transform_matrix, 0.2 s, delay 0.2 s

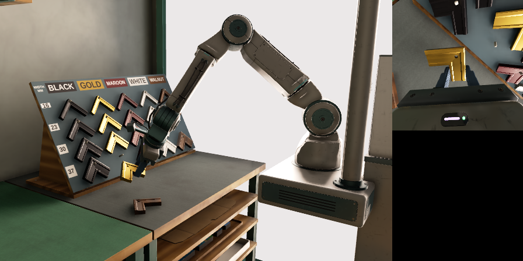R 568 312 64, 55 2 -84, 61 -69 39, 36. Camera -277 1203 449, 55 -81 -20, -82 -57 1
matrix: 0.571 0.612 0.547 0.568 0.725 -0.689 0.015 0.312 0.386 0.388 -0.837 0.064; gripper: 0.036

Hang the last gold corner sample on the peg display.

matrix: 0.360 0.398 0.844 0.616 0.720 -0.693 0.020 0.244 0.593 0.601 -0.536 0.069; gripper: 0.026
